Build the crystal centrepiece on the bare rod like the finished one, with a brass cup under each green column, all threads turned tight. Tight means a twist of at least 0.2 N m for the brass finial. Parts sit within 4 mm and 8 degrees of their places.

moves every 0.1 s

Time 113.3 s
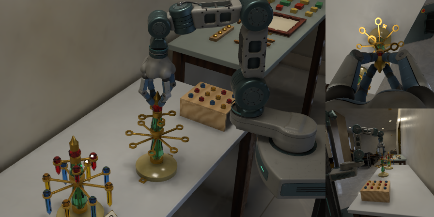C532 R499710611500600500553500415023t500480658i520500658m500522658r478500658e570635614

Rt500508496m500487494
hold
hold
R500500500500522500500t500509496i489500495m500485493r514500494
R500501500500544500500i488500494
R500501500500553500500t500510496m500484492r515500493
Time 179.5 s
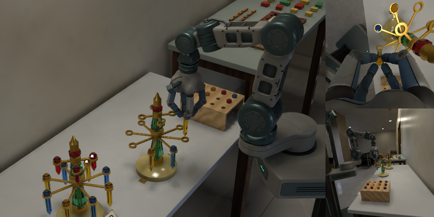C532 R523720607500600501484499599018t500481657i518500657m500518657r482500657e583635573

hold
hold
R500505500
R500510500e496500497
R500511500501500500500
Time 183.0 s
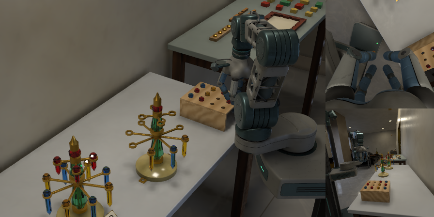C532 R567719632499600501538500592031t500475657i525500658m500525657r475500657e577638559

R509514549500519499500
R497518549500519499500
R487520547501519500500
R481520545501519500500
R476521543501518500500
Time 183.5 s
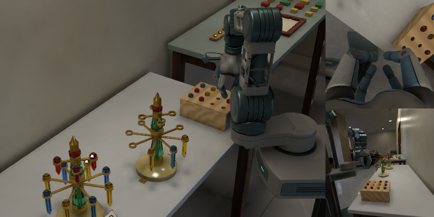C532 R562728656501600500568500574031t500475657i525500658m500525657r475500657e572635588

R473521542501518501500
R470521541501518501500
R469521540501518501500
R468521540501518501500
R467520539501517501500
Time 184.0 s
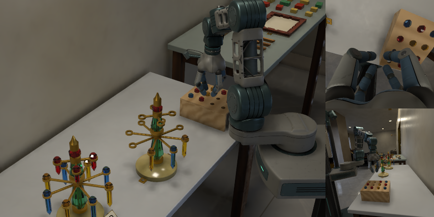C532 R546739678501600500588500548031t500475657i525500658m500525657r475500657e565638615

R468520540501516501500
R469519540501515501500
R474517540501514501500
R480514538501512501500
R488510531500508501500
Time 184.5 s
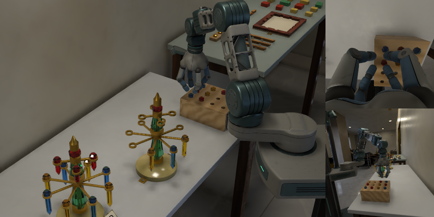C532 R533747698500600500597500524031t500475657i525500658m500525657r475500657e556648637

R495506521500505500500
R499502511501503500500
hold
hold
hold
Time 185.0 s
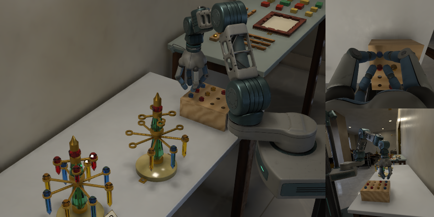C532 R532748702500600500598500521031t500475657i525500658m500525657r475500657e555650642

R500507500
R500513500
R500517500
R500518500t500505500i494500500m500496501r504500501
R500516499
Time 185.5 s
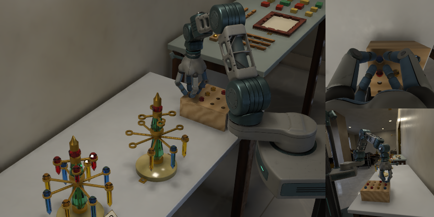C532 R532756702500600500598500521027t500478658i523500658m500523658r477500657e554653644

R500512500t500505500i494500500m500495500r504500500
R500507500t500505500i494500500m500494500r506500500
R500505500t500505500i494500500m500494500
Rt500500499i497500500m500499500r502500500
R500505499t500503498i495500497m500495497r505500497
Rt500506497i490500495m500490495r509500495
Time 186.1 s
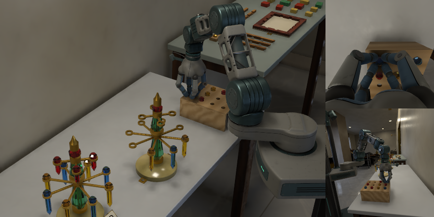C532 R532757702500600501598500521020t500481658i518500659m500520658r480500658e554653645

Rt500507497i490500495m500490495
hold
hold
R500492499
R500478499
R500460500
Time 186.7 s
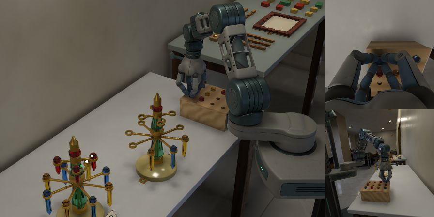C532 R532753702500600500598500521017t500482657i518500657m500519657r481500657e555652644

R500451499
R500451499
R499456496
R498463484
R496469471
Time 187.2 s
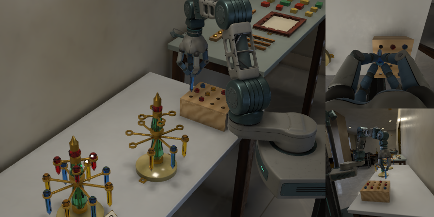C532 R532729699500600500598500521017t500482657i518500657m500519657r481500657e558644634

R494475459
R493480453500500500500
R491485449500499500500
R491489448
R491492448499499500500
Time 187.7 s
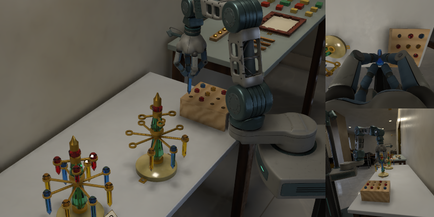C532 R528719674500600501598500522017t500482657i518500657m500519657r481500657e562637612

R491495448499499500500
R490497447500498499500
R490499447
R489501447499499500500
R489502449499499500500
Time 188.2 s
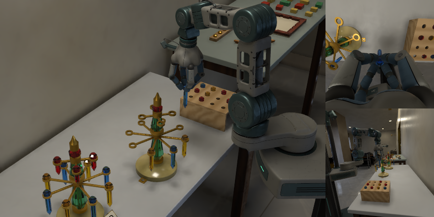C532 R523718646500600501597500524017t500482657i518500657m500519657r481500657e568635591

R490504452
R491505457500499500500
R493504468
R495503479
R497501490
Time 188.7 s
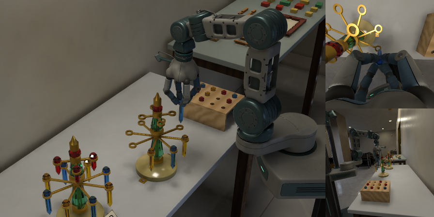C532 R519720625500600502597500525017t500482657i518500657m500519657r481500657e573635581

R499500497499500500500
hold
hold
R500505501
R500509501
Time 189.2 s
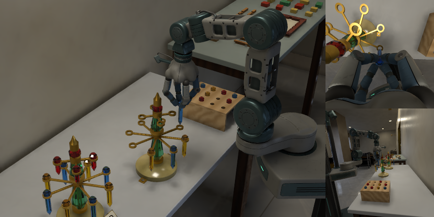C532 R519720625500600501597500525017t500482657i518500657m500519657r481500657e573635581

R500511501
R500511501
R500512500
R500515500
R500522500
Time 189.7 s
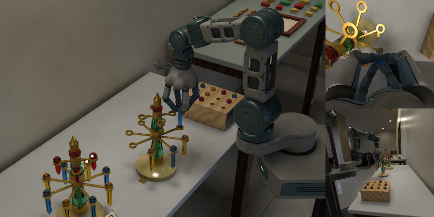C532 R519728625500600501597500525017t500482657i518500657m500519657r481500657e571635583

R500529500
R500529500
R501525499
R501518499
R500511500t500504498i493500497m500493497r506500497
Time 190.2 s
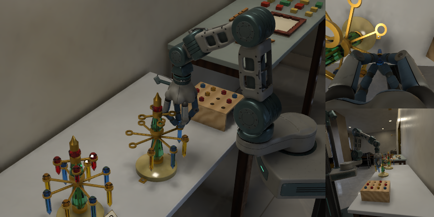C532 R519741625500600501597500525017t500482657i518500657m500519657r481500657e565636587

R500505500t500501499i498500499m500498499r502500499
Rt500499500i501500500m500501500r499500500
R500499500t500497500i503500500m500503500r497500500
Rt500495500i505500500m500505500r495500500
Rt500494500i506500500m500505500r495500500
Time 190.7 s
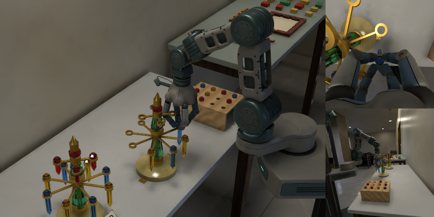C532 R519743625500600501597500525024t500479657i521500658m500522658r478500657e565636587

Rt500496500r497500500
R500498500
R500490500
R501481502
R505476511
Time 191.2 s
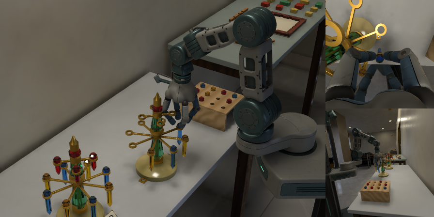C532 R519738625500600501597500525031t500475657i525500658m500525658r475500657e567635586

R508476522
R513480536
R517485545
R519493550
R519500551
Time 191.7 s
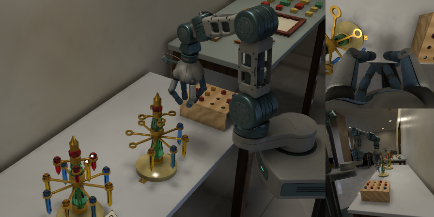C532 R525729642500600501597500525031t500475657i525500658m500525658r475500657e567635592

R519506550500501500500
R519510550
R519514549500501500500
R519517548500502500500e492509539
R519519547
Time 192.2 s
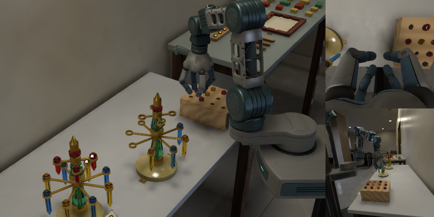C532 R536735671500600499597500523031t500475657i525500658m500525658r475500657e563638612

R519520547501501500500
R518520548501501500500
R518520547
R517517544501501500500
R516514540
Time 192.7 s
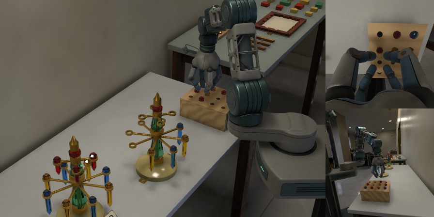C532 R546746696500600499598500521031t500475657i525500658m500525658r475500657e562645636

R512510530
R508506519
R503502509
R501500503
hold
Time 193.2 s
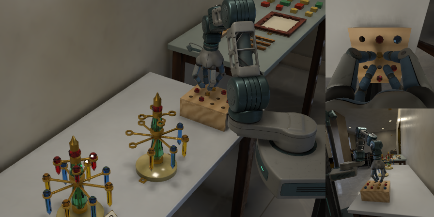C532 R549749706500600500598500521031t500475657i525500658m500525658r475500657e563648645

hold
hold
R500506500
R500512499
R500517499
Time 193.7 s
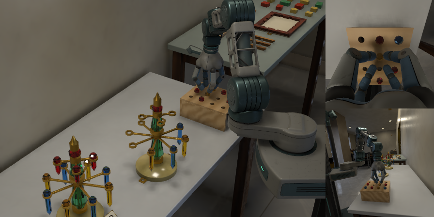C532 R549752706500600500598500521031t500475657i525500658m500525658r475500657e563649645

R500517500t500504500i494500500m500494500r505500500
R500515500
R500512500t500504500i494500499r505500500
R500507499t500504500i494500499m500494499r505500500
R500504499t500504500i495500500m500495500r505500500
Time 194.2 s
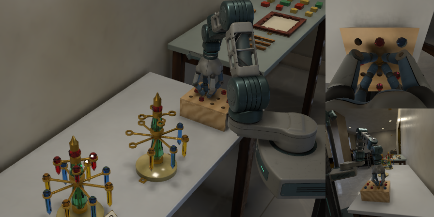C532 R550757706500600500598500521020t500480657i519500658m500519658r480500657e562651648

Rt500504500i500500501m500501500r499500500
Rt500502499i496500498m500496498r504500498
R499504500t500504497i491500495m500491495r509500495
Rt500504497i491500495m500490495r511500495
Rr509500496
hold
R500501499
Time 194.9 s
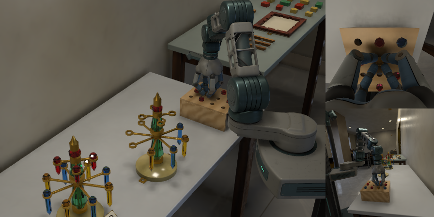C532 R550757706500600500598500521018t500481657i518500657m500518657r481500657e562651648

R500492499
R500479499
R500463500
R500454500
R500453500
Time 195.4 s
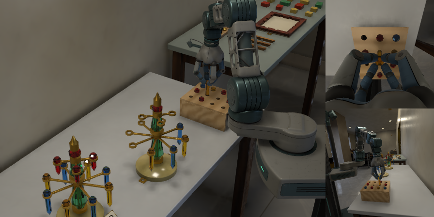C532 R549741706500600501598500521018t500481657i518500657m500518657r481500657e563646642

R499457498
R493465490
R487472479499501500500
R480478468
R476482462500501500500
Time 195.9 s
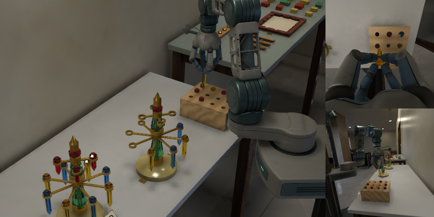C532 R543725695500600500598500520018t500481657i518500657m500518657r481500657e564640630

R474485459500501500500
R473488458500502500500
R472491457
R472493457499501500500
R471495457499501500500
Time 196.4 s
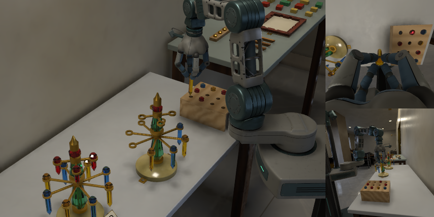C532 R530720674500600501598500518018t500481657i518500657m500518657r481500657e562637612

R471496458500502500500
R471497458
R471499457500501500500
R471500458499501500500
R471501458499501500500
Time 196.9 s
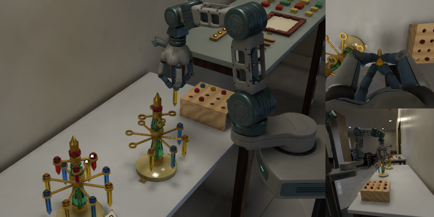C532 R513719649500600501599500515018t500481657i518500657m500518657r481500657e562636599

R472502461
R475502466
R482502475
R488502484
R495502493
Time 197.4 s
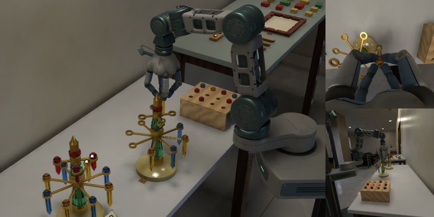C532 R503720635500600501599500515018t500481657i518500657m500518657r481500657e560637594

hold
R500500500
hold
hold
R500504501
R500508501499500499500
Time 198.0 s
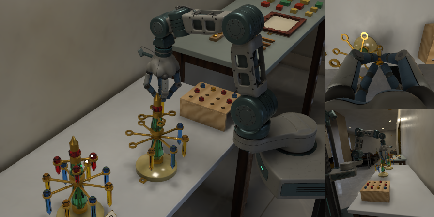C532 R503721635500600500599500515018t500481657i518500657m500518657r481500657e559637594

R500510501m499492496
R500511501
R501512500
R500515500
R500523500
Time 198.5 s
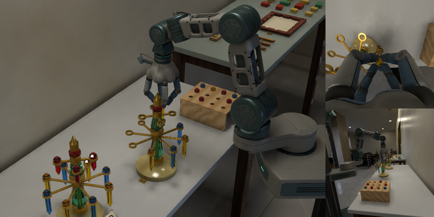C532 R503729635501600500599499515018t500481657i518500657m500518657r481500657e557638595

R500530500
R500529500
R500525499
R501518499
R501512500t500503499i494500497m499494498r507500497
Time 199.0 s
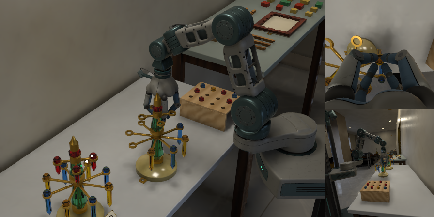C532 R503741635501600499599499515018t500481657i518500657m500518657r481500657e553640598

Rt500501499i498500499m500498499r502500499
Rt500499500i501500500m500501500r499500500
Rt500497500i503500500m500503500r497500500
R500499500t500496500i504500500m500504500r496500500
Ri504500500
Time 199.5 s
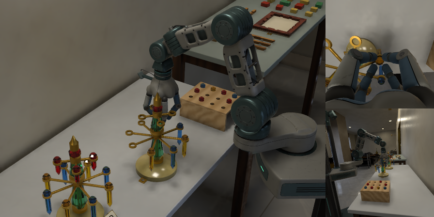C532 R503742635501600500599499515025t500478657i521500657m500522657r478500657e552640599

Ri504500500m500503500r497500500
R500498500t500498500m500502500
R500490500t500498501m500502500
R501481501
R508477508
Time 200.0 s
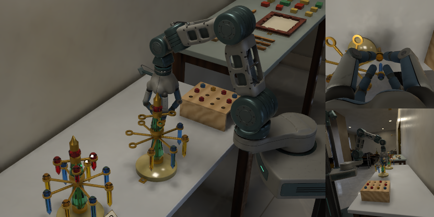C532 R503738635501600500599499515030t500475657i524500657m500524657r476500657e554639597

R517479516
R527484527
R536490534500500500500
R540496537500499500500
R541501537
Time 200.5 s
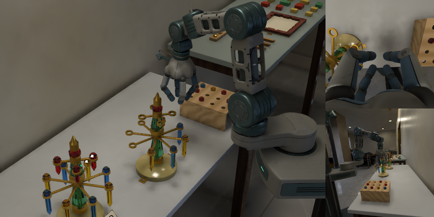C532 R518731650500600500599500515031t500475658i525500657m500525657r476500657e561637600

R540505536500499500500
R540508536500498500500
R540510536
R540512536500499499500
R540513535501499499500
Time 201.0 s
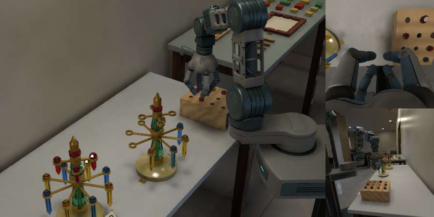C532 R542736671500600499598500518031t500475658i525500657m500525657r476500657e564637611

R540514535501498500500e504506526
R540515535
R540515534500499500500
R540515535
R539515535501499500500
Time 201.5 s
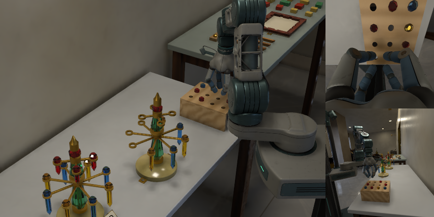C532 R561743688499600499598501520031t500475658i525500657m500525657r476500657e568640628

R537512533
R534510530
R526507522
R516504514
R507501507
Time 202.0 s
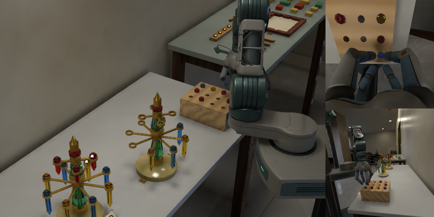C532 R577748702499600500598501521031t500475658i525500657m500525657r476500657e574644642

R502500502500500499500
hold
hold
R500506499
R501513499
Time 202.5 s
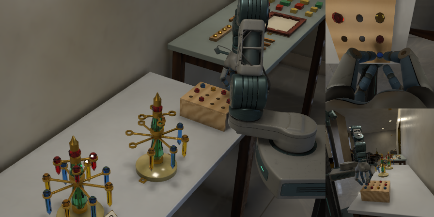C532 R577750703500600500598500521031t500475658i525500657m500525657r476500657e574644643

R500517500
R500517500t500505500i496500500m500496500r504500500
R500515499
R500512499t500505500i496500500m500496500
R500508500t500505500i496500500m500496500r504500500
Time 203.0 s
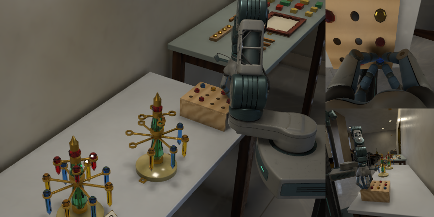C532 R577757702500600500598500521022t500480657i521500657m500521657r479500657e574647647

Rt500505500i496500500m500496500r504500500
Rt500505500i496500500m500496500r504500500
Rt500501499i499500499m500499499r501500499
Rt500504498i494500497m500494497r505500497
R501503500t500506496i491500495m500490495r509500495
R501503500t500506497m500491496
hold
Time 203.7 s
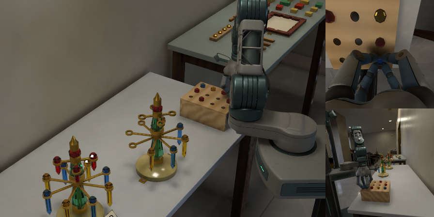C532 R577758703500600500598500521018t500482657i519500657m500519657r482500656e574647647

R500500500r507500497
R500490500
R500476500
R501460500
R500451500
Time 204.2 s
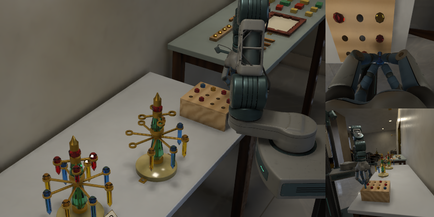C532 R578745703500600500598500521018t500482657i519500657m500519657r482500657e574643642

R499451499
R495457497
R484465490
R472472483
R462478476
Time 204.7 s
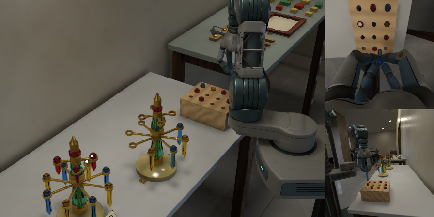C532 R569725697500600501598500521018t500482657i519500657m500519657r482500657e572638630

R458482472
R456486470
R455489469500499500500
R455491468
R456493468
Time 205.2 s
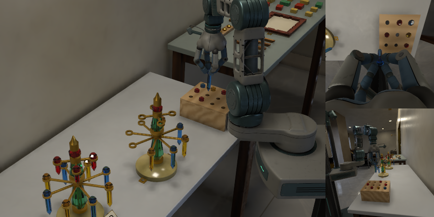C532 R545719680501600501598499522018t500482657i519500657m500519657r482500657e567636614

R457494468
R456496467
R456497467500499501500
R456498466
R457498466
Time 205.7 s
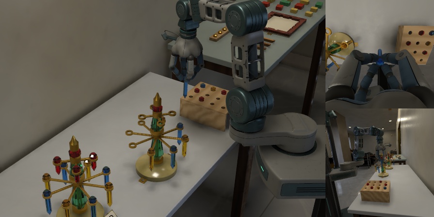C532 R524717664500600501597500523018t500482657i519500657m500519657r482500657e563636605

R457499466
R457500466
R458502466
R458503465499499501500
R458503465
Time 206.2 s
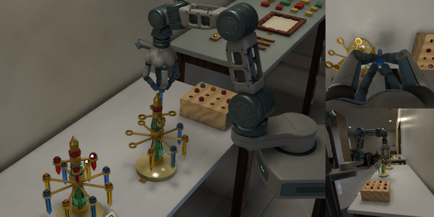C532 R499718643500600500597500523018t500482657i519500657m500519657r482500657e556638600

R461504467
R465505470
R474505478
R483504486
R492502494
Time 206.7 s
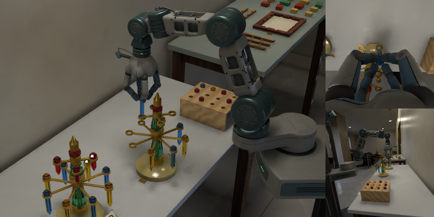C532 R485720631500600500597500523018t500482657i519500657m500519657r482500657e548641598

hold
hold
hold
hold
R500504500500499499500
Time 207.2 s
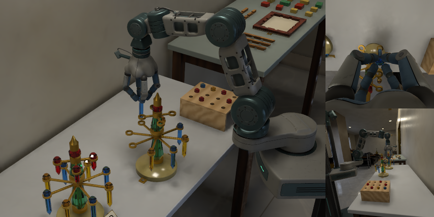C532 R485720631500600500597500523018t500482657i519500657m500519657r482500657e548641598

R500507500
R500510500500500499500
R500511500
R500512500
R500514500
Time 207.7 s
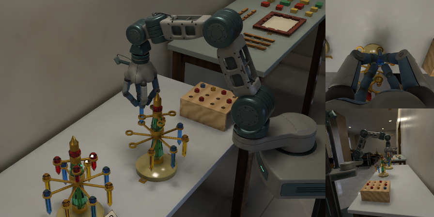C532 R484726631501600500597499524018t500482657i519500657m500519657r482500657e546642599

R500521501
R500528501
R500531500
R500527499
R501520499
